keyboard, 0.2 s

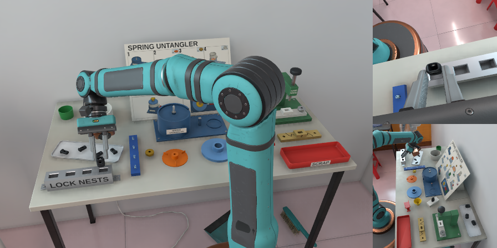R -261 679 742, 12 75 -65, -99 1 -17, 24. Base. Camera 771, 0 60 80, 100 0 0

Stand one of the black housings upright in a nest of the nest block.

> d2 f11 w3 x6
